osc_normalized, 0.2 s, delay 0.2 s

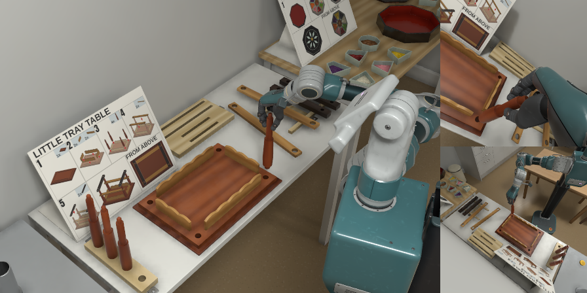R 383 -462 245, 3 1 -100, 94 -35 2, 12, tips 15 33 125, 20 61 126, 3 60 126, -10 40 66, -21 39 60. Base. Camera 66 808 1308, 26 -70 -66, -94 -35 1

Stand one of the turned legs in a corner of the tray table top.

[0.000, 0.005, -0.045, 0.000, 0.000, 0.000, 1.00, 0.000, 0.000, 0.000, 0.000, 0.000, 0.000, 0.000, 0.000, 0.000, 0.000, 0.000, 0.000, 0.000, 0.000, 0.000, 0.000, 0.000, 0.000]
